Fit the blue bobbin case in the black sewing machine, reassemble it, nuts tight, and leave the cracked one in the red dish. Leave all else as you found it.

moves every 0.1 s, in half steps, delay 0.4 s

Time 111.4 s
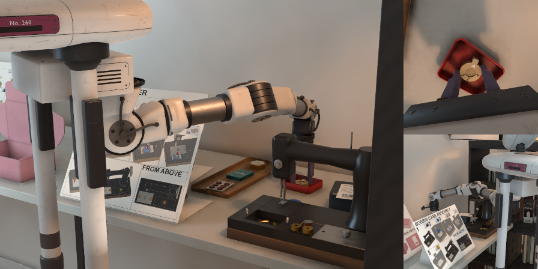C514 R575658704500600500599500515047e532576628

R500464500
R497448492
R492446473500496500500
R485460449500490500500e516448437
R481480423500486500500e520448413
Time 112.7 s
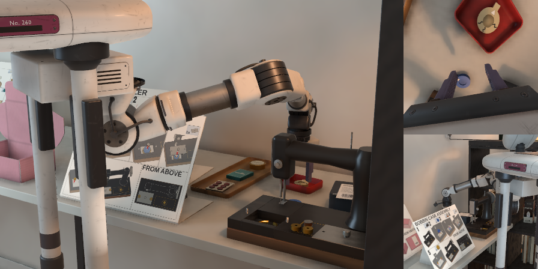C514 R566649675500600500594500535060e537558595

hold
hold
hold
R498516502500500500494
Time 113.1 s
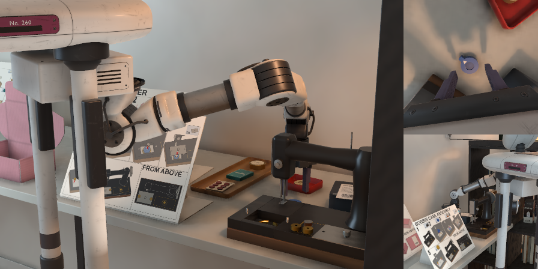C514 R563651665500600500591500542060e537557586

R498532504
R498542504
R500538500
R500522498
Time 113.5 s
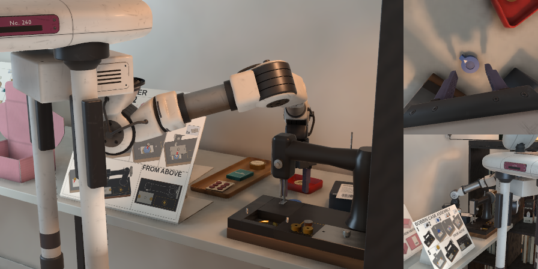C514 R563652665500600500591500542060e537557585

R500508500
hold
hold
hold
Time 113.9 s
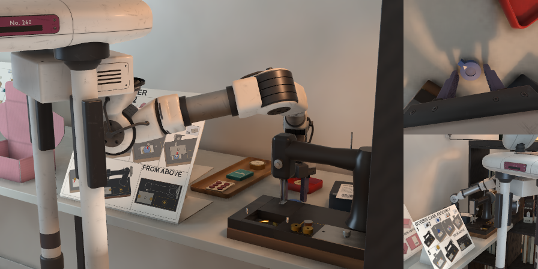C514 R563659665500600500591500542054e538562587

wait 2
R500500500498500500460
R500500500498500500460
R500500500500500500460
hold
R500500500500500500490
R500500500500500500490
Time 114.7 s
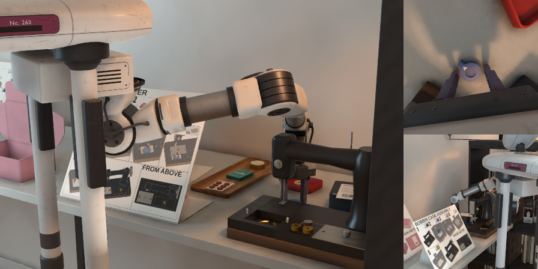C514 R563659665500600500591500542054e539562587

R500486500500500500490
R498458500e492472495
R494428504
R483408511e491470485
R473398514500500502500e495486480
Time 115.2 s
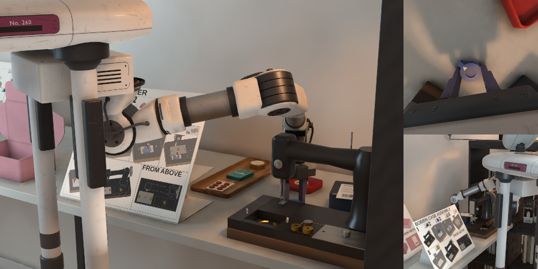C514 R563660665500600500591500542043e539562587

R467394512e495488478
R460394505e495492478
R450396499500504502500e496496474
R443404484500514502500e494496466
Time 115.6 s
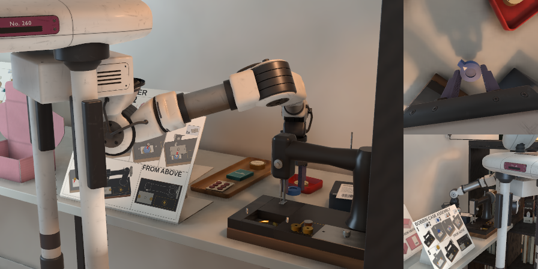C514 R562647666500600500591500542043e537556585

R436414470498528502500e493496457
R429430453498542500500e487492445
R424450437500554502500e484500433
R425472421500560502500e477498418
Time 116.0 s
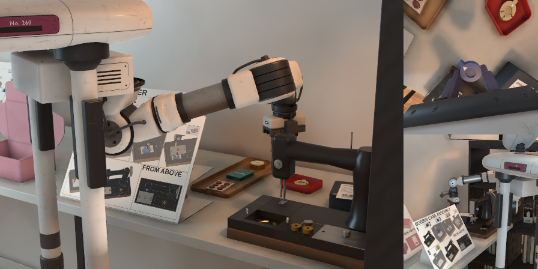C514 R554625668500600500591500541043e536555580

R430492411500562502500e468490412
R436510404498562502500e464500408
R444522400500562502500e462524401
R460530397500562502500
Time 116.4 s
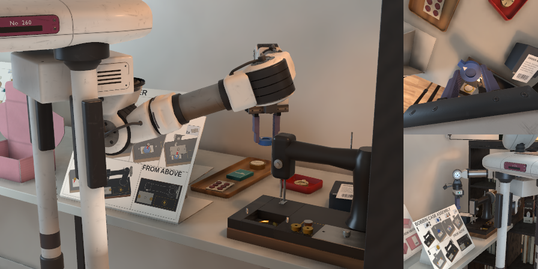C514 R540611659500600500599500516043e533553569

R479536392500564502500
R501542396500564502500
R524550403500564502500
R543562421498562502500e450518437
